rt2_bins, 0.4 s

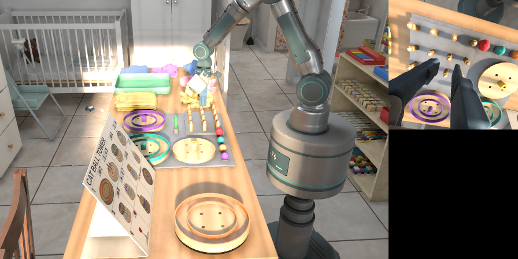R 358 -339 135, -1 0 -100, 35 94 -1, 30. Base. Camera 977 1077 823, -33 -82 -47, -93 37 1

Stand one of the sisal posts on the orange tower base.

0 153 139 123 126 127 72 169 128 128 128
